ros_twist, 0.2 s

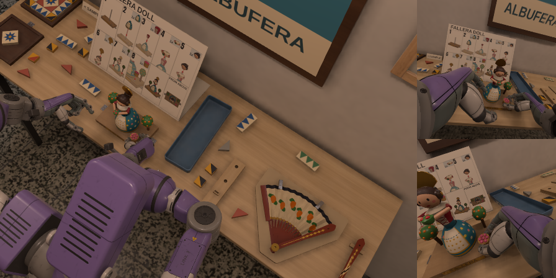R 523 233 37, 36 66 -66, 86 -50 -4, 13, tips 15 25 124, 16 63 126, 6 44 67, -10 42 60. L 439 352 152, 18 -68 -71, -97 -26 0, 35, tips 15 -12 124, 15 -81 125, 6 -44 74, -10 -40 66. Base. Camera 65 -292 1383, 40 22 -89, 58 -81 6

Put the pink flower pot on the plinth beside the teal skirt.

right_twist: {linear: {x: 0.000, y: 0.001, z: -0.021}, angular: {x: 0.00, y: 0.00, z: 0.00}}
right_gripper: {position: 0.000}
right_thumb: {thumb_x: 0.000, thumb_y: 0.000, thumb_z: 0.000}
right_index: {index_x: 0.000, index_y: 0.000, index_z: 0.000}
right_middle: {middle_x: 0.000, middle_y: 0.000, middle_z: 0.000}
right_ring: {ring_x: 0.000, ring_y: 0.000, ring_z: 0.000}
left_twist: {linear: {x: 0.000, y: 0.000, z: 0.000}, angular: {x: 0.00, y: 0.00, z: 0.00}}
left_gripper: {position: 0.035}
left_thumb: {thumb_x: 0.000, thumb_y: 0.000, thumb_z: 0.000}
left_index: {index_x: 0.000, index_y: 0.000, index_z: 0.000}
left_middle: {middle_x: 0.000, middle_y: 0.000, middle_z: 0.000}
left_ring: {ring_x: 0.000, ring_y: 0.000, ring_z: 0.000}
cmd_vel: {linear: {x: 0.000, y: 0.000}, angular: {z: 0.00}}
